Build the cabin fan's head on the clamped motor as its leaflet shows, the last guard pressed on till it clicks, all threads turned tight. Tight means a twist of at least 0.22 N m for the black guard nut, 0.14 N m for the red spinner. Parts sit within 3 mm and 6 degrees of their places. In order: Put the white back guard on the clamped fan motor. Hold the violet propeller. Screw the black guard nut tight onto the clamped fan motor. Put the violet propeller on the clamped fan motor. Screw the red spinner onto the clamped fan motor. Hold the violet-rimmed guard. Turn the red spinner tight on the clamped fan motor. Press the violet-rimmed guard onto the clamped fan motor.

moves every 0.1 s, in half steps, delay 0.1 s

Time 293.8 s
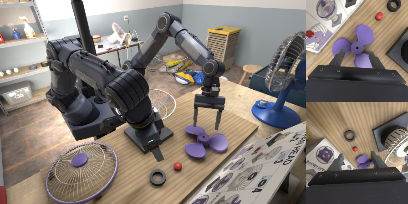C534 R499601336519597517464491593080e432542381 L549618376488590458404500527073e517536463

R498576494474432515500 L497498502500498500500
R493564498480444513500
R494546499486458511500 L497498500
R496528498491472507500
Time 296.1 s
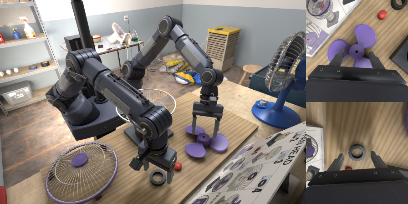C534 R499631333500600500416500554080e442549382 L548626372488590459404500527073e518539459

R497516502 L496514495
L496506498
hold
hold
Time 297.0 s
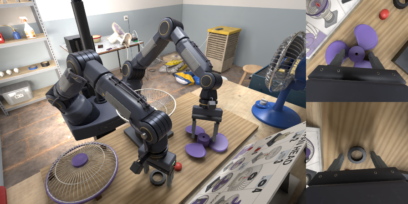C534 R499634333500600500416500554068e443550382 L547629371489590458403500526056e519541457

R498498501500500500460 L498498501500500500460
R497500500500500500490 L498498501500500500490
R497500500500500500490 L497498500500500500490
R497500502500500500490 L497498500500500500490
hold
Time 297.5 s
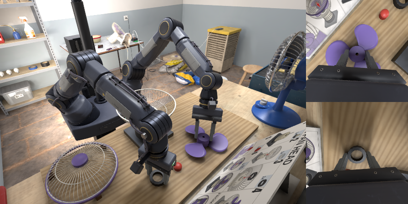C534 R499634333500600500416500554055e443551382 L547629371489590458403500526047e519541457

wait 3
L498498501
hold
hold
R497486500500494500500
R497468500500484500500
R498436501499472498500
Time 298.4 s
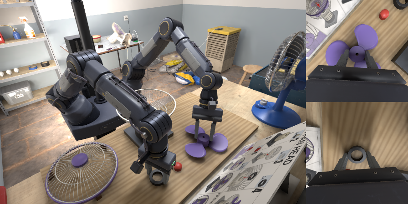C534 R499634333499600500415499553055e442550382 L547629371489590458404500526047e519541457

R498410501500460500500e486482505
R498388501500448500500e487484503
R498378507500438500500e486486501
R492380526500434500500
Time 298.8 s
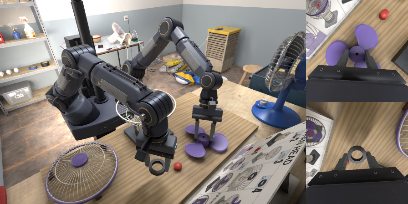C534 R499616333500600500404500527055e439546383 L547629371489590458403500526047e519541457

R489384551500432500500
R484402578500434500500
R482412595500432500500
R481426606500432500500
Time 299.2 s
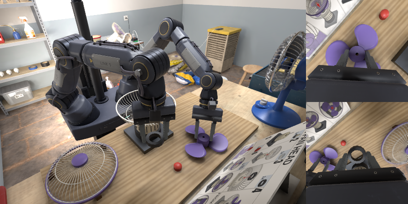C534 R498593343500600500402500479055e433538387 L547629371489590458404500526047e519541457

R480440612501434502500
R481454619501432502500
R479466620501432502500e455464543
R478488613502434499500e457472536
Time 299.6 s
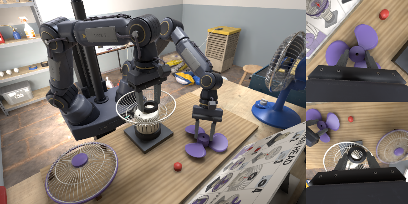C534 R494580366500600500424500434055e422528397 L547629371489590458404500526047e519541457

R482508595502438499500e464482523
R488526560500446500500e480492503
R494534525501458502500e490502475
R496538508501464502500e492516441
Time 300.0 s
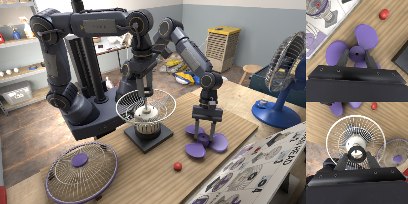C534 R491580385500600500461500408055e414523402 L547629371489590458404500526047e519541456

R498542504500464500500e492528415
R497548502502464499500e495540405
R497554502502464499500e501552400
R497546502502470499500e504552416
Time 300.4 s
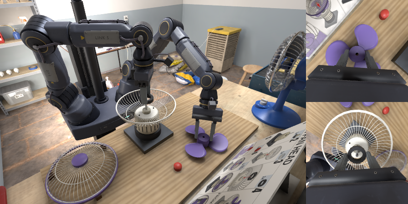C534 R491590386499600500487500401055e413528387 L547629371489590458403500526047e519541456

R498536504500478497500e505542441
R498520504e504524469
R500506503500496500500
hold
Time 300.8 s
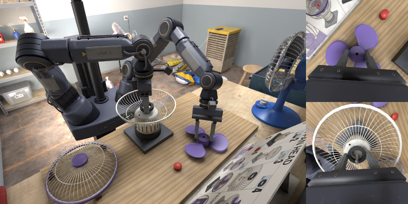C534 R490598386500600500503500400055e413536374 L547629371489590458403500526047e519541457

hold
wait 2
R496498501
R494498502
hold
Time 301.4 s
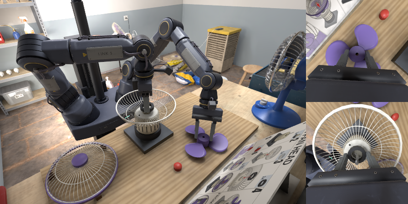C534 R491598386500600500504500400055e413537374 L547629371489590458403500526047e519541457

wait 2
R498500501
R497502502
R496504501
R496506501
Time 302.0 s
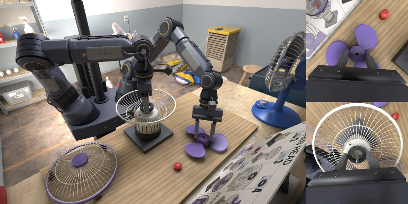C534 R490598387500600500504500400055e413537374 L547629371489590458403500526047e519541457

R496508501
R496510501
R496508501
R498498501
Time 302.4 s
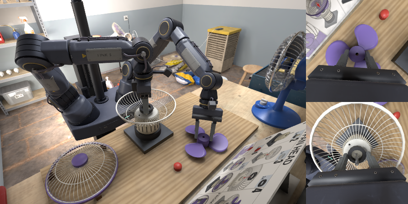C534 R490600386500600500504500400055e413537373 L547629371489590458403500526047e519541457

R497498502
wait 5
R497500502
R497502502
R497504502
hold
hold
hold
R498502501
hold
hold
hold
R497504500
hold
R497502502
hold
R498504501
R500504503
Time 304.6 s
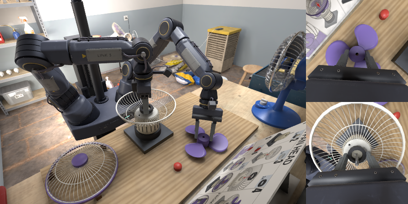C534 R490600386500600500504500400055e413537373 L547629371489590458403500526047e519541457

R500502503
R500502500
hold
R499502498
hold
R498504497
R496504498
hold
R494502499
R493502501
hold
R494504502
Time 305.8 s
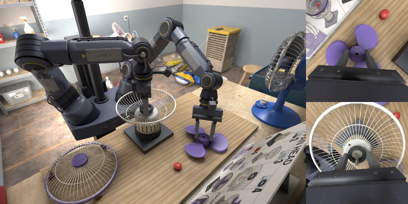C534 R490600386500600500504500400055e412537373 L547629371489590458403500526047e519541457

R494504505
hold
R496502505
hold
R498502504
R500504503
hold
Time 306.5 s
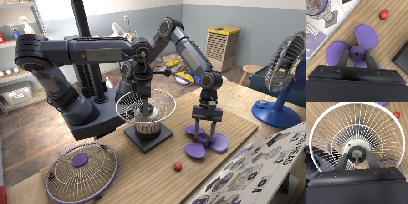C534 R490600386500600500504500400055e413537373 L547629371489590458404500526047e519541457

R500502500
hold
R499502498
R500504500
R502504499
R503502498
R504502495
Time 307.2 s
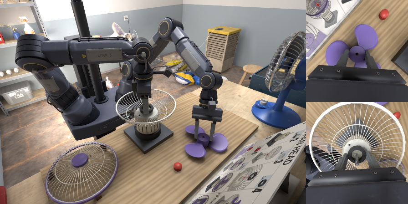C534 R490600386500600500504500400055e413537373 L547629371489590458403500526047e519541456

hold
R498500501500500500500
hold
hold
hold
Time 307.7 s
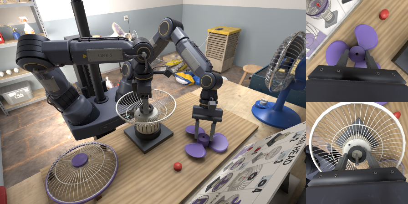C534 R490600386499600500504500400055e413537373 L547629371489590458403500526047e519541456

hold
R500500500499550498500
R500500500499600498500
R498500501499622498500
R498500501499624498500
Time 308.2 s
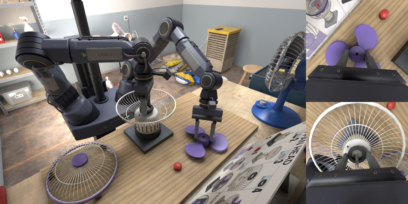C534 R490600386500600500470500405055e413535375 L547629371489590458403500526047e519541456

R498500501500624500500
R498500501500626500500
R498500501500624500500
R498500501500624500500
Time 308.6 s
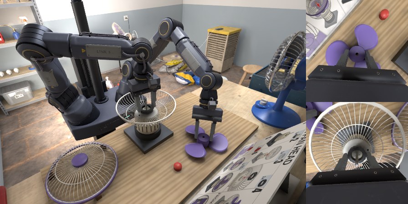C534 R490600386500600500407500464055e412531381 L547629371489590458403500526047e519541456

R498500501500626500500
R498500501500624500500
R498500501500622500500
R498500501500624500500
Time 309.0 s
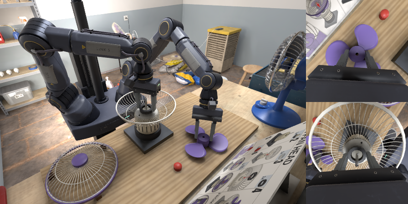C534 R490600386500600500420500560055e413528388 L547629371489590458403500526047e519541456

R498500501500626500500
R498500501500624500500
R498500501502622499500
R498500501502624499500
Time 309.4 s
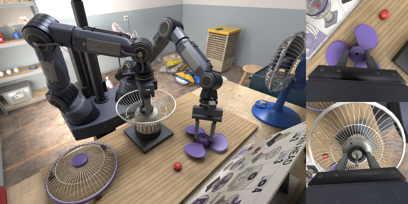C534 R490600386500600499487501599055e413526392 L547629371489590458403500526047e519541456

R498500501502624499500
R498500501502622499500
R498500501502622499500
R498500501502624499500
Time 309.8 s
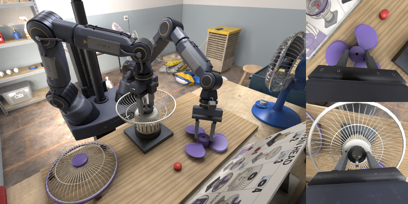C534 R490600386500600499577501564055e415524399 L547629371489590458403500526047e519541456

R498500501502624499500
R498500501502624499500
R498500501502626499500
R498500501500626497500
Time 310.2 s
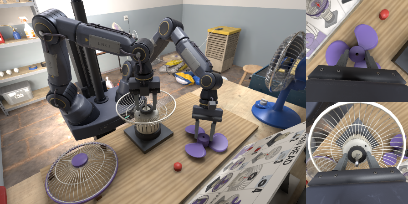C534 R490601386499600500600501491055e416523403 L547629371489590458403500526047e519541456

R498500501499626498500
R500500500499624498500
R500500500499624498500
R500500500499616498511
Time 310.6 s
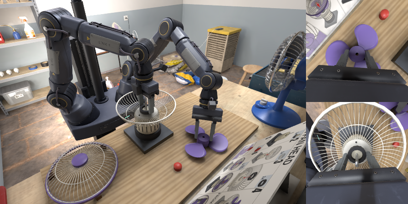C534 R490601386500600500555500416055e418523410 L547629371489590458403500526047e519541456

R500500500499574498500
R500500500499528498500
hold
hold
